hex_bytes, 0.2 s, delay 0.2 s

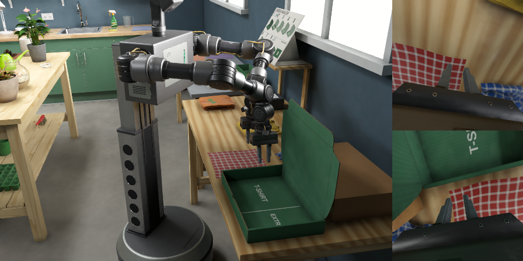R 277 778 1411, 3 98 -20, -99 1 -14, 28. L 251 781 1614, 0 100 0, 99 0 15, 28. Base. Camera 1658, -1 41 91, 100 2 0

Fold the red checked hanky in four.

7EA7DA8AD800800800C5980D81D8A3800800800C6A800800800
